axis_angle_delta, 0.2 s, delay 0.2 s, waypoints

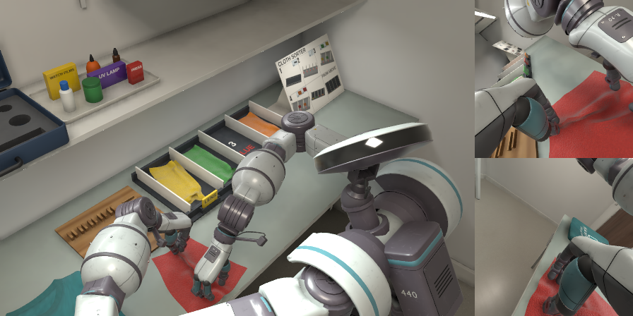R 419 238 26, 0 3 -100, -3 100 3, 37, tips 18 11 153, 30 68 154, 6 69 155. L 593 211 50, 0 0 -100, -3 100 0, 0, tips 18 -46 154, 26 -64 155, 6 -60 154. Base. Camera -132 744 1131, 53 -57 -63, -72 -69 2

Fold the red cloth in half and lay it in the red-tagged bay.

right position: 0.0 0.0 -0.8; gripper: 3.7; thumb: 0.0 0.0 0.0; index: 0.0 0.0 0.0; middle: 0.0 0.0 0.0
left position: 0.0 0.0 0.0; rotation: 0.87 0.50 0.06 0.6; thumb: 0.6 -2.9 -1.2; index: 0.3 2.1 -0.9; middle: 0.0 0.8 -0.5
base: 0.0 0.1 0.0
